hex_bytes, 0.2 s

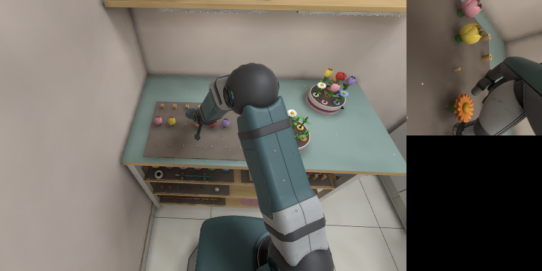R -24 746 598, 27 91 31, -76 0 65, 33, tips 15 14 124, 15 80 125, 7 44 74. Camera 790, 0 82 57, 100 0 0

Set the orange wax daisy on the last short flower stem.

829806858800800800A6D800800800800800800800800800
